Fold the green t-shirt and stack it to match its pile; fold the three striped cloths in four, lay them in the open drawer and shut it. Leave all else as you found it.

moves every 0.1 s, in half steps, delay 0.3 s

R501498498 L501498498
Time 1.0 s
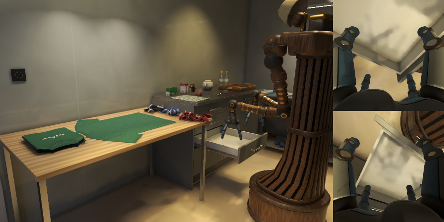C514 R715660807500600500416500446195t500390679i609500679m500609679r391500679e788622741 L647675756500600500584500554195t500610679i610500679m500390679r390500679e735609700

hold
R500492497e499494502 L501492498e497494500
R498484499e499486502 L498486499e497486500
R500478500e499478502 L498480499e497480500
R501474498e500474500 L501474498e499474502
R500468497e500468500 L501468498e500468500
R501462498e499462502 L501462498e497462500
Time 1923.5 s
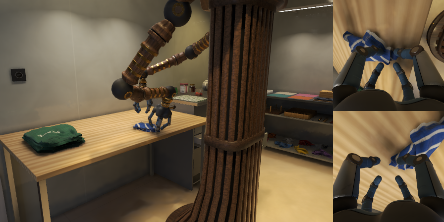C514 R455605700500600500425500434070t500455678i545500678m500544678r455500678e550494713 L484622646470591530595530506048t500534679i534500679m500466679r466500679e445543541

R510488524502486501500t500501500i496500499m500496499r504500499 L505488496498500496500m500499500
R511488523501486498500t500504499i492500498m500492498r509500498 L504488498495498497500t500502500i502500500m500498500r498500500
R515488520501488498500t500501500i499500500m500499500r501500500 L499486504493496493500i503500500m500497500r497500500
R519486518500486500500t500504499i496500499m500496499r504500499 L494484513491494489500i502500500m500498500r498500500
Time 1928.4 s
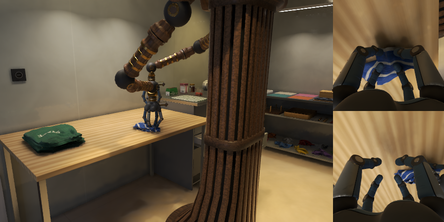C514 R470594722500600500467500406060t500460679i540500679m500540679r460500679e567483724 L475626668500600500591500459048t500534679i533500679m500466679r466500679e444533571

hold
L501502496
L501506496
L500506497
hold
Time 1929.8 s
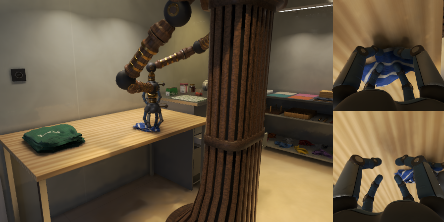C514 R470594722500600500467500406060t500460679i540500679m500540679r460500679e567483724 L475629669500600500591500459048t500534679i533500679m500467678r466500679e445534572

L500502497
L500506497
L501508498
hold
Lr499499500
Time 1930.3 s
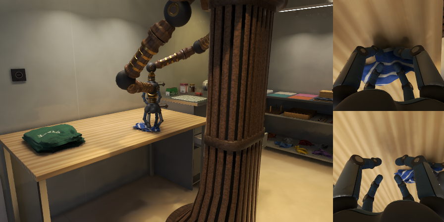C514 R470594722500600500467500406060t500460679i540500679m500540679r460500679e567483724 L475629668500600500591500459048t500534679i533500679m500467679r467500679e445534571

Lm499499501
hold
Lt500495500i495500500m500503501r504500501
hold
Lt500495500i494500500m500504501
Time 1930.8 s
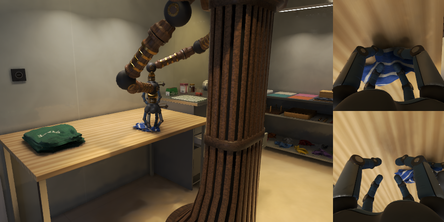C514 R470594722500600500467500406060t500460679i540500679m500540679r460500679e567483724 L475629668499600499591500459047t500534679i533500679m500467678r466500678e445534572

Lt500495500i495500500m500504500r505499500
Lm500505500r505499500
Lt500490496i485500493m500514494r515499494
L502506497t500481489i471500483m500528484r529500484
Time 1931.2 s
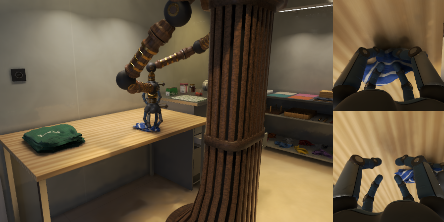C514 R470594722500600500467500406060t500460679i540500679m500540679r460500679e567483724 L475629668499600499591501459039t500529679i528500679m500470679r470501679e445534572

Lt500480488i471500482m500528483r530500482
Lt500491496i487500493m498514493r517499491
Lt500497499i494500497m499507497r507499497
Lt500491495i485500491m499516491r516500490
